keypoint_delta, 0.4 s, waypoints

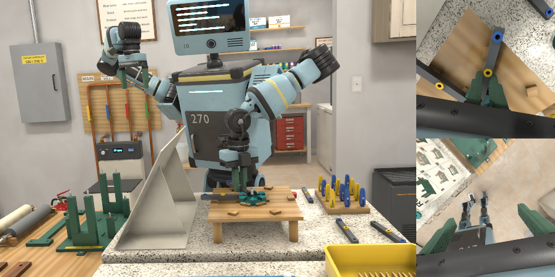R -292 19 1359, 0 100 0, -83 0 56, 110. L 77 343 996, -1 100 -1, 91 1 41, 13. Base. Camera 1336, -1 18 98, 100 6 0

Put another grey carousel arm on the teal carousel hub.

R500500500501500499501501499 L500502500513500507486500495 B500500500
